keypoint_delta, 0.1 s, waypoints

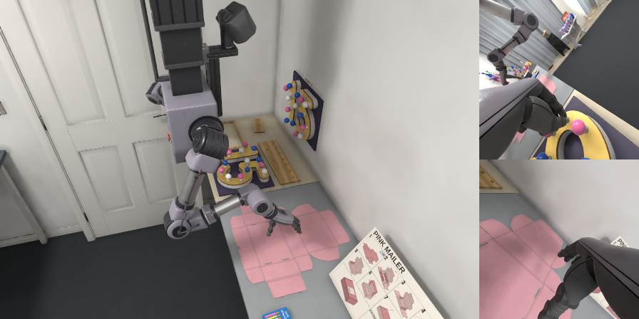R 158 1118 905, 4 99 -11, 94 0 33, 96, tips 15 -12 123, 26 105 124, 5 106 125, -16 106 122, -40 102 103. L -126 1151 1396, 24 97 -7, 3 7 100, 0, tips 15 -42 124, 21 -52 125, 5 -49 125, -12 -41 60, -27 -38 55. Base. Camera 2082, -1 63 78, 100 2 0

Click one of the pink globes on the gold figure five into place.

R501499499499500499499500499t500500500 L506505506492502504492502504t500497499i500502499m500501499r500500500l500501499 B499499501
